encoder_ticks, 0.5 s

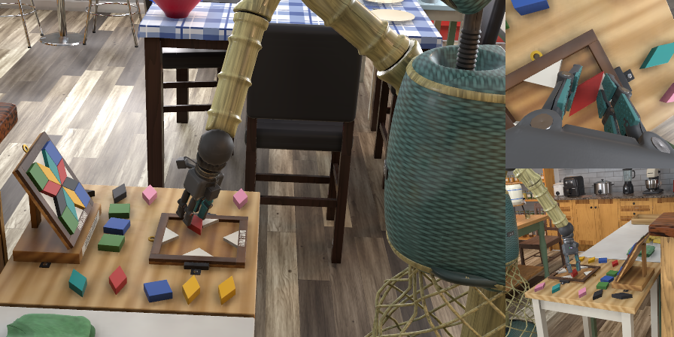R joints 132 1 30 116 98 43 136, 675 -46 57, 28 -27 -92, -69 -73 0, 37. Torso joints 597. Camera 441 1729 1021, 4 -90 -42, -100 -6 3
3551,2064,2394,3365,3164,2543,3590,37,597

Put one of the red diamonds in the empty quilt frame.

3543,2061,2389,3363,3153,2537,3599,27,597
